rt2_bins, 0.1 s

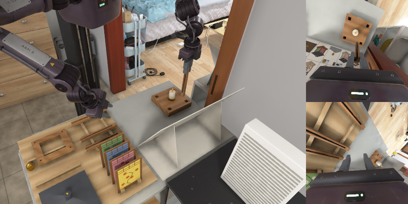R 343 -309 122, 11 55 -83, -33 81 49, 40. L 561 12 234, 0 0 -100, 19 98 0, 16. Base. Camera 826 -838 814, -34 66 -67, 87 49 4

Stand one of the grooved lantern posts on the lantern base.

0 124 119 126 114 114 150 162 132 133 123 128 129 114 254 128 128 128
